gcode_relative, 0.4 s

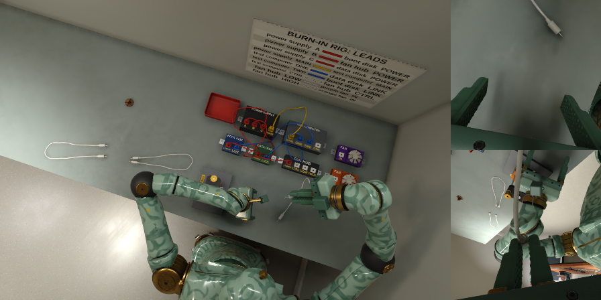R 472 -49 404, -19 67 -72, -73 -58 -36, 10. L 423 34 98, 8 -39 -92, -98 -21 1, 90. Base. Camera 382 144 1272, 18 5 -98, 31 -95 1

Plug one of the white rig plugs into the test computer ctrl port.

T1 G91 G1 X-0.6 Y13.2 Z49.6 A2.9 B-4.2 C-6.0 S0.9
